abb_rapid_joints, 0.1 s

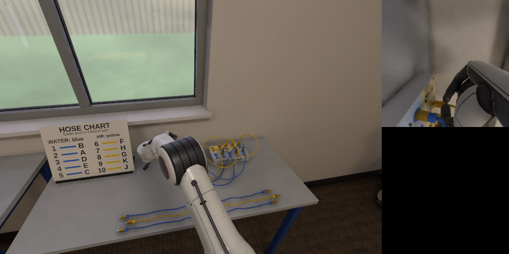R joints -21 51 79 -105 52 45, 846 75 68, 22 -76 -61, 97 23 7, 0, tips 22 52 155, 26 79 158, 9 64 89, -14 61 79, -31 59 72. Torso joints 468. Base. Camera 29 142 774, 82 -15 -56, -18 -98 0
MoveAbsJ [-20.6,51.1,78.7,-104.7,52.4,45.4], vmax, fine, tool0;
g_MoveTo 0.0;
Set_thumb [21.6,52.2,154.9];
Set_index [25.7,78.9,157.9];
Set_middle [9.2,64.1,89.0];
Set_ring [-14.2,61.4,79.4];
Set_little [-31.0,59.0,72.3];
Set_torso [468.2];
Set_base [0.0,0.0,0.0];

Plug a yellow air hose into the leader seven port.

MoveAbsJ [-20.5,51.1,78.6,-104.5,52.5,44.7], vmax, fine, tool0;
Set_thumb [28.1,73.8,143.2];
Set_index [30.8,57.4,143.8];
Set_middle [9.2,63.5,89.3];
Set_ring [-14.4,61.9,79.1];
Set_little [-30.3,58.9,72.9];
